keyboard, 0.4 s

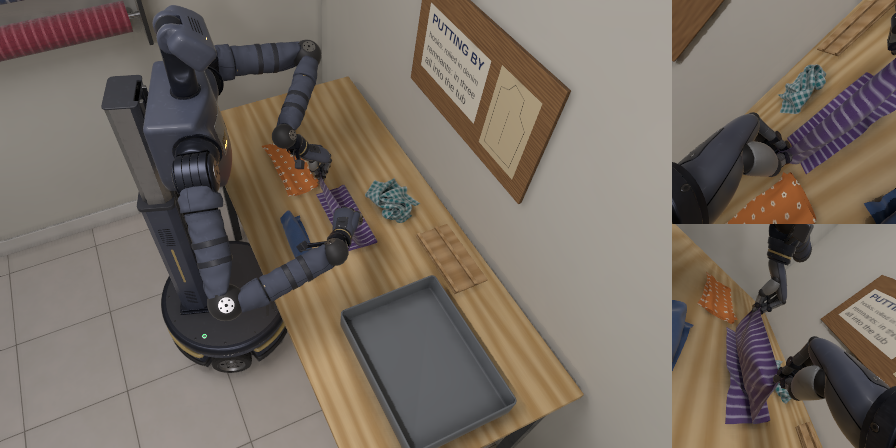R 49 1292 994, 27 85 46, 1 -48 88, 0, tips 10 48 122, 21 46 124, 1 52 127, -13 47 122, -27 49 109. L -38 1298 1195, 0 100 1, -95 0 -31, 0, tips 15 -46 123, 22 -53 126, 3 -46 124, -13 -47 122, -28 -49 109. Base. Camera 1414, 1 79 61, 100 -1 0

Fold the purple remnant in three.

R> a13 f15 s6 k1 q1 j1 L> a14 f15 s6 k1 j3
